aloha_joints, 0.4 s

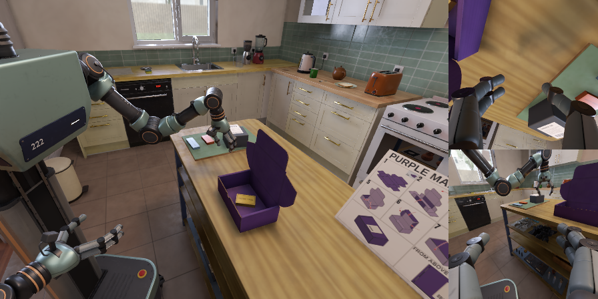R joints -45 48 125 128 -49 -17, 265 -134 976, 24 96 -14, 97 -24 0, 112, tips 0 -65 145, 12 64 147, -12 64 147. L joints 28 15 98 7 -114 -36, 565 350 977, 20 14 -97, -82 56 -9, 61, tips 0 40 146, 12 -38 147, -12 -39 147. Torso joints 753. Base. Camera 638 -494 1473, -8 85 -52, 99 10 3
[0.495, 0.265, 1.704, 0.128, -1.990, -0.628, 0.48, 0.000, 0.040, 0.146, 0.012, -0.038, 0.147, -0.012, -0.039, 0.147, -0.788, 0.838, 2.188, 2.240, -0.853, -0.294, 0.89, 0.000, -0.065, 0.145, 0.012, 0.064, 0.147, -0.012, 0.064, 0.147, 0.753, 0.000, 0.000, 0.000]

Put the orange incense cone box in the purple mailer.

[0.402, 0.606, 1.715, 0.456, -1.988, -0.096, 0.49, 0.000, 0.040, 0.146, 0.012, -0.038, 0.147, -0.012, -0.039, 0.147, -0.787, 0.837, 2.187, 2.240, -0.854, -0.293, 0.89, 0.000, -0.065, 0.145, 0.012, 0.064, 0.147, -0.012, 0.064, 0.147, 0.753, 0.000, 0.000, 0.000]
